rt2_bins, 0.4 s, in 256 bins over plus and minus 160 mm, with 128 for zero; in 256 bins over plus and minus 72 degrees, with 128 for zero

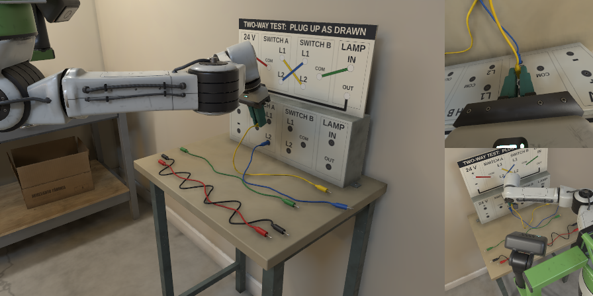R 997 24 136, 34 0 -94, 0 100 0, 11. Base. Camera 249 -712 499, 58 71 -40, 77 -63 -2

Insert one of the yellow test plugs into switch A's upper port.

0 137 128 129 127 127 128 255 128 128 128
